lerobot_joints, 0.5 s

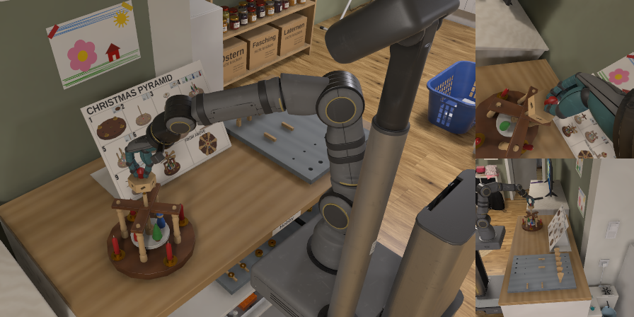R joints -5 6 36 102 -24 39 35, 441 282 252, 1 3 -100, 94 33 2, 7, tips 12 29 104, 20 49 106, 5 49 105. Torso joints 585. Base. Camera -307 704 971, 56 -54 -63, -69 -72 1
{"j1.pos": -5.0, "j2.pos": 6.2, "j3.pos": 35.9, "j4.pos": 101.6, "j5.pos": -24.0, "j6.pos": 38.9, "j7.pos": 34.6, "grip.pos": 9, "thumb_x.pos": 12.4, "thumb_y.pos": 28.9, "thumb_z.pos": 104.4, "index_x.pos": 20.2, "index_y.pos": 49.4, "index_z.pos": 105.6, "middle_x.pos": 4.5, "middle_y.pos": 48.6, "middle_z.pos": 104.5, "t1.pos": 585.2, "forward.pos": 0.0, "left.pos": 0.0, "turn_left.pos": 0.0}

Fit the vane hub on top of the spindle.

{"j1.pos": -5.7, "j2.pos": 6.9, "j3.pos": 35.7, "j4.pos": 102.5, "j5.pos": -26.3, "j6.pos": 38.3, "j7.pos": 36.4, "grip.pos": 0, "thumb_x.pos": 15.5, "thumb_y.pos": 44.9, "thumb_z.pos": 98.5, "index_x.pos": 17.9, "index_y.pos": 38.1, "index_z.pos": 101.4, "middle_x.pos": 4.6, "middle_y.pos": 42.8, "middle_z.pos": 101.7, "t1.pos": 585.2, "forward.pos": 0.0, "left.pos": 0.1, "turn_left.pos": 0.0}
